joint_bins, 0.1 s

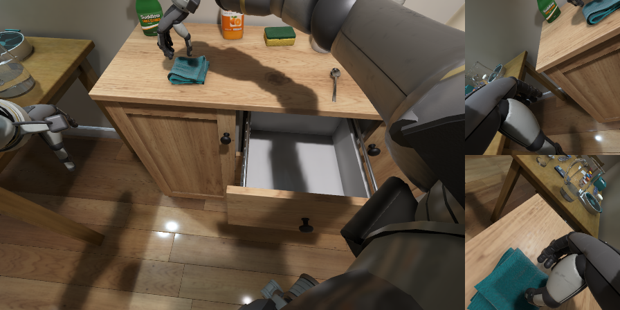R joints 111 44 -69 64 91 -70 -31, 813 -276 864, -9 -10 -99, 68 72 -14, 39, tips 12 13 104, 18 65 105, 3 65 105, -11 66 103, -23 68 91. L joints 86 29 -51 118 35 -92 44, 677 40 870, 4 -1 -100, -95 30 -4, 81, tips 13 10 103, 18 -89 104, 3 -89 105, -11 -90 102, -24 -88 86. Torso joints 113. Camera 306 -45 1184, 43 -35 -83, -63 -77 0

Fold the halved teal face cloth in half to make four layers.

128 126 122 126 130 134 129 125 128 128 128 128 128 128 128 128 128 128 128 128 128 128 128 128 128 128 128 128 128 128 255 128 128 128 128 128 128 128 128 128 128 128 128 128 128 128 128
